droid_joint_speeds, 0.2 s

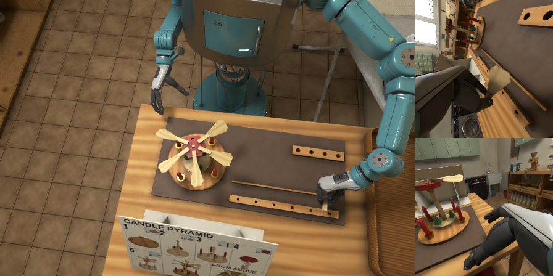R joints -28 0 -3 144 6 -49 52, 367 -168 86, 46 59 -66, 81 -58 4, 96, tips 15 -12 123, 21 106 124, 4 106 125. L joints 80 60 -84 66 125 -47 -110, 611 403 110, 54 10 -84, -10 99 5, 1, tips 15 -34 124, 16 -56 125, 7 -44 65. Torso joints 301. Base. Camera 793 92 1034, -32 -10 -94, -23 97 -3

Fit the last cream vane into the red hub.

[-0.01, 0.00, 0.00, -0.02, 0.00, 0.03, 0.00, 0.00, 0.000, 0.000, 0.000, 0.000, 0.000, 0.000, 0.000, 0.000, 0.000, 0.55, 0.05, -0.49, 0.88, -0.55, 0.44, 1.19, 1.00, 0.000, 0.000, 0.000, 0.000, 0.000, 0.000, 0.000, 0.000, 0.000, 0.006, 0.000, 0.000, 0.00]
